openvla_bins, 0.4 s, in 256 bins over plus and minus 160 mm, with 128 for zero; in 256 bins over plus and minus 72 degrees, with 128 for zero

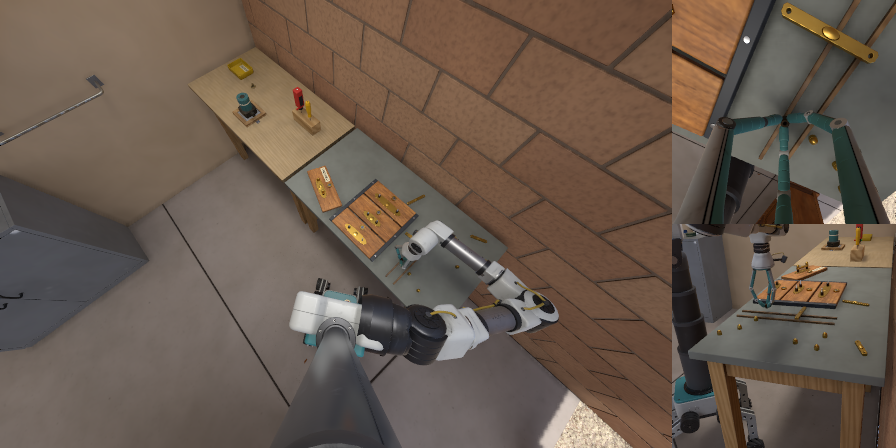R 321 172 1095, 0 37 93, 68 68 -27, 8, tips 0 -9 198, 10 6 199, -9 5 199. Base. Camera 1124, -1 -36 -93

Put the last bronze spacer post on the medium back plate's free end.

57 85 125 128 127 127 0 128 128 128 128 128 128 129 129 128 128 128 128
